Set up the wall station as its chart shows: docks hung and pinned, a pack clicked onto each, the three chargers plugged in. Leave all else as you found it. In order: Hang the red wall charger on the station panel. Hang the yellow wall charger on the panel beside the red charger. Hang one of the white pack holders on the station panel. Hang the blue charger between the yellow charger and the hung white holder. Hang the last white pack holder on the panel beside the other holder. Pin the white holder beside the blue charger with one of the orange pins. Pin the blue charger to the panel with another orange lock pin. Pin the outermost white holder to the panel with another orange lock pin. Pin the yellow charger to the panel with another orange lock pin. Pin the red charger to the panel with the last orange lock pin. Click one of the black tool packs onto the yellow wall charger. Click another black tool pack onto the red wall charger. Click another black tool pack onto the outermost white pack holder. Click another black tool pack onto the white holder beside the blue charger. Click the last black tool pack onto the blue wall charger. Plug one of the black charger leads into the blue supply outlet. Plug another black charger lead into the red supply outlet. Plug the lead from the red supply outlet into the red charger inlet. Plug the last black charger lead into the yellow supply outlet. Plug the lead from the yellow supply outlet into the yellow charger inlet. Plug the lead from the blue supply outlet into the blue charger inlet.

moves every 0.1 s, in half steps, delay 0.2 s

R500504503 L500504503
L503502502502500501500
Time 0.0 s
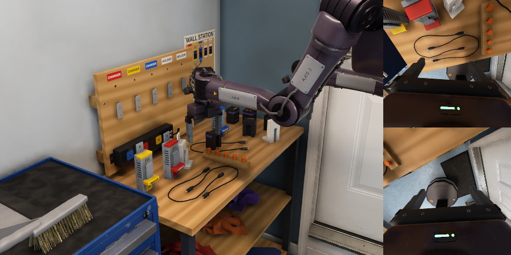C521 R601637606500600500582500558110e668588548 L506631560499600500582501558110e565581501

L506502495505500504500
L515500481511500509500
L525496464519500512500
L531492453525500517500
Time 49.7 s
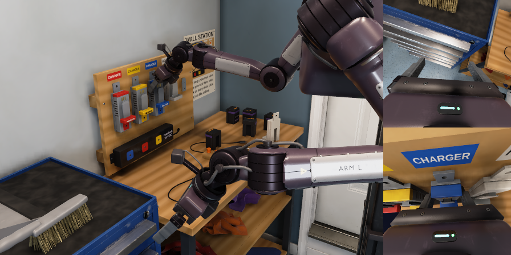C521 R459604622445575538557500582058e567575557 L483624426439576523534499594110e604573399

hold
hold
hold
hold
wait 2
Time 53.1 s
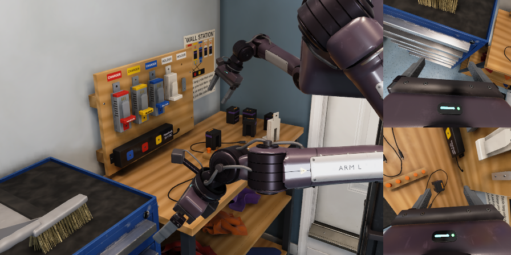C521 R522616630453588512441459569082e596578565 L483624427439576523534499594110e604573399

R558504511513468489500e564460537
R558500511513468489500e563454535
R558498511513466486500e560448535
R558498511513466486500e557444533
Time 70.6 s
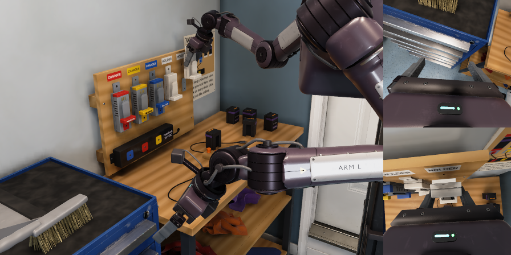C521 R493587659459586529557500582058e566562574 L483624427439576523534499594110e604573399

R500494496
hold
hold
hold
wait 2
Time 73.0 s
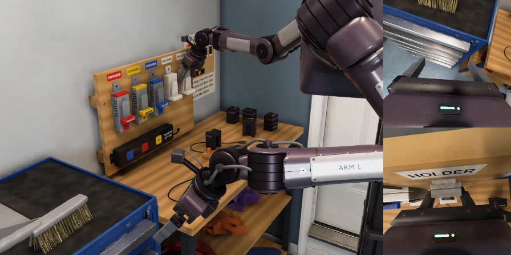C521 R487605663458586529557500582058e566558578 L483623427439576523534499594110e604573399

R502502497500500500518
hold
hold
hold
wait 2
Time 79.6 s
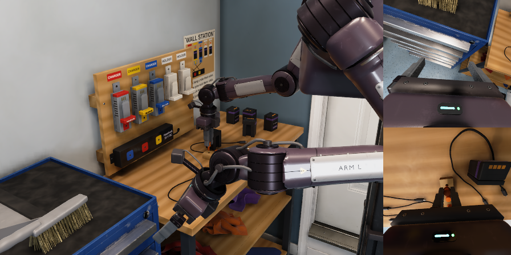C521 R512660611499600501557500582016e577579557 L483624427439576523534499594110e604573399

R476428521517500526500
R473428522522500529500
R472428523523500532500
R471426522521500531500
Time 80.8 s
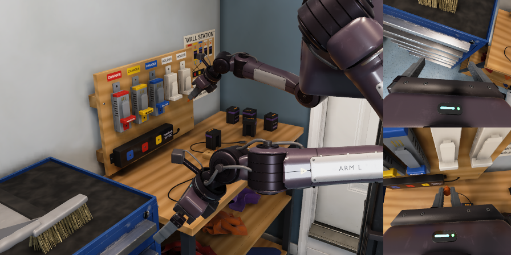C521 R494612625442570540557500582016e595586548 L483624427439576523534499594110e604573399

R474422520522500534500
R476426521520500533500
R477438519521500531500
R477452519523500532500
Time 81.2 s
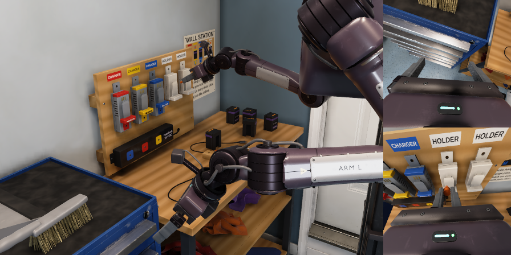C521 R488595630427547550557500582016e597586548 L483624427439576523534499594110e603573399

R478474517523502532500
R478490517521502531500
R482500515519500527500
R486504512516500524500
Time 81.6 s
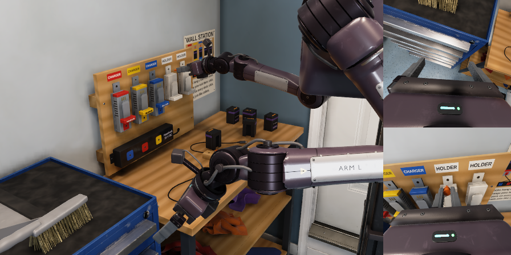C521 R483587635419519556557500582016e596587547 L483624427439576523534499594110e603573399

R491504507511500516500
R498502503507500509500
R500498500
R501498498
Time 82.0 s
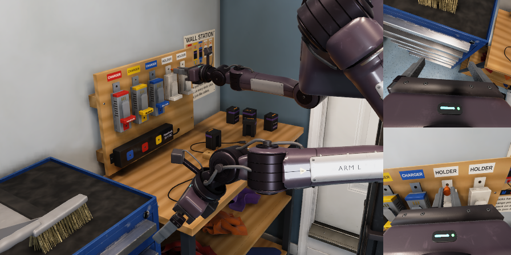C521 R480588638418501557557500582016e593587547 L483624427439576523534499594110e604573399

hold
hold
R496498502
R491498507499500502500
R486498508
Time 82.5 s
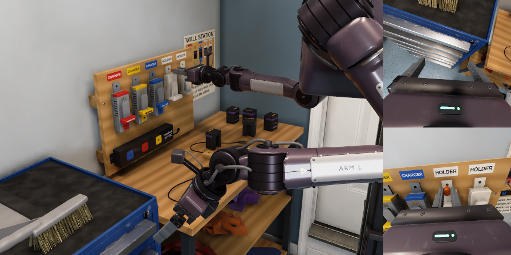C521 R479588638418500557557500582016e593586547 L483624427439576523534499594110e604573399

R485498510
R484496511
R484498511
R481498512
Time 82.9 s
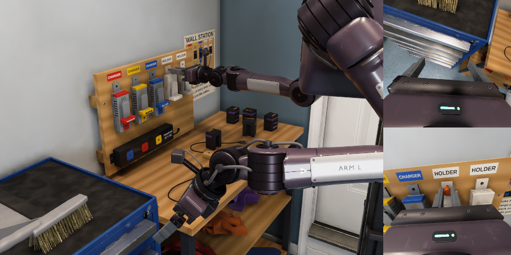C521 R476588640418500557557501582016e590585549 L483624427439576523534499594110e604573399

R478498515
R479498513
R480498514
hold
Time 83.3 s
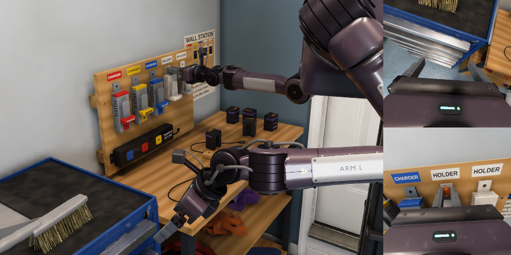C521 R473588642418500557557500582016e586584552 L484623426439576523534499594110e603573399

R487498511
hold
hold
R491498507
R496498502
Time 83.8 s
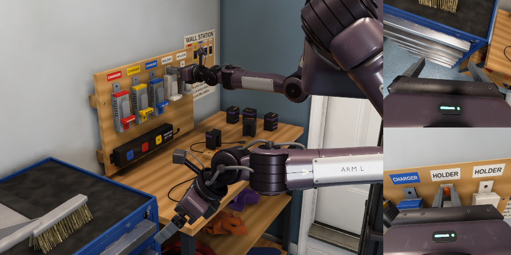C521 R472588643418500557557500582016e585583552 L484623426439576523534499594110e603573399

R501498498
R505498496
hold
R505498496
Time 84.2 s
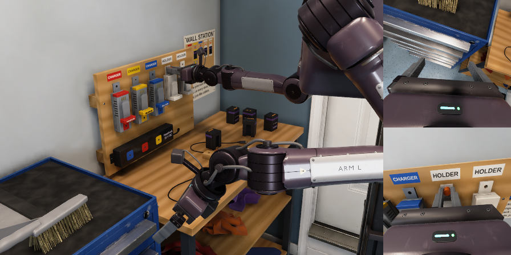C521 R472588643418500557557500582016e585584552 L483624427439576523534499594110e603573399

hold
hold
R505498496500500500516
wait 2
R506498494
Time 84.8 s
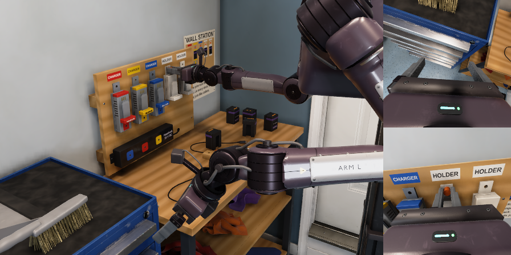C521 R472588643418500557557500582016e586584551 L483624427439576523534499594110e604573399

hold
hold
hold
hold
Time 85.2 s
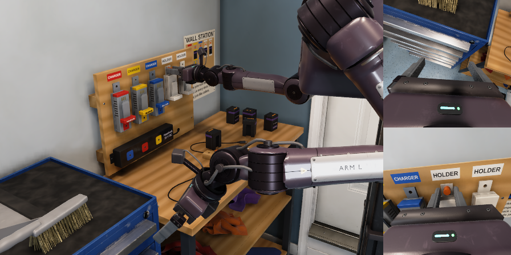C521 R473588642418500557557501582032e586584551 L484623427439576523534499594110e604573399

hold
hold
R516496489
R531498479
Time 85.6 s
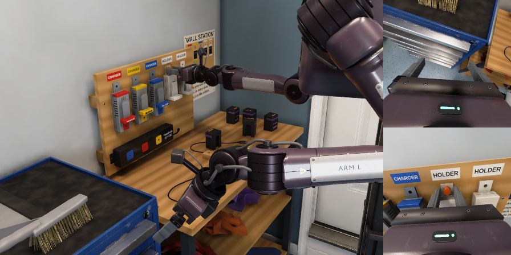C521 R473588642418500557557501582032e586584551 L483624427439576523534499594110e604573399

R541506470500496496500
R544512465501494491500
R537526468501490482500
R528538472500484472500
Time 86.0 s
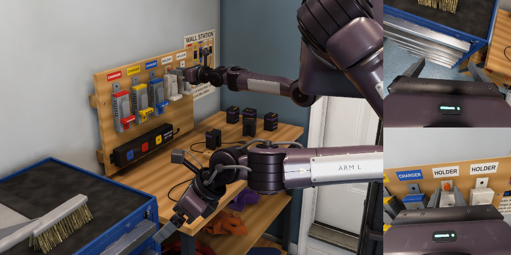C521 R478589639417501556556500583032e592586548 L483624427439576523534499594110e604573399

R522544478499482469500
R519546479499482469500
R520546477501480470500
R522544474502480469500
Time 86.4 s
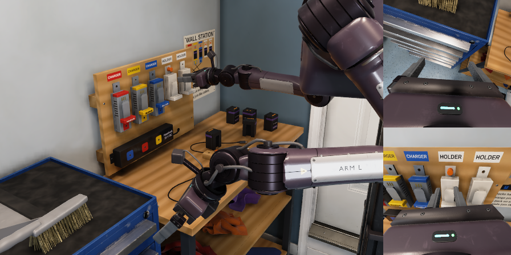C521 R485597633414517548547490588032e603586550 L483624427439576523534499594110e603573399

R524544475500482468500
R523542476499482469500
R525544477499482469500
R526546476500482468500
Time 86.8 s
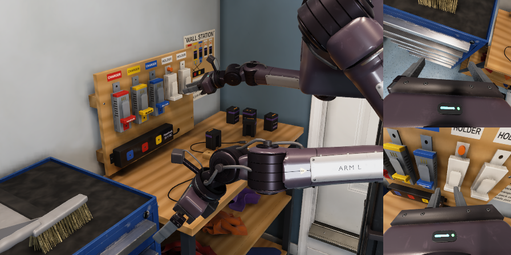C521 R490607628414537535530480593032e609583556 L483624427439576523534499594110e603573399

R526544476500482468500
R526542476500482468500
R526542476500482468500
R528544477499482469500
